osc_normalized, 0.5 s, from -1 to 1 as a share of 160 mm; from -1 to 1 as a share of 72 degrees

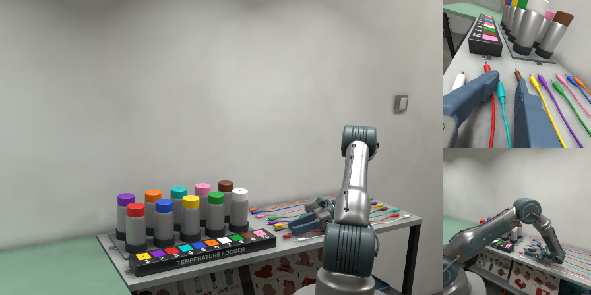R 469 -323 21, 57 74 -37, 80 -60 3, 35. Base. Camera -544 979 691, 72 -66 -22, -67 -74 3

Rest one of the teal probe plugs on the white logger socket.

[0.027, -0.005, -0.026, -0.002, 0.001, 0.000, 0.93, 0.000, 0.000, 0.000]
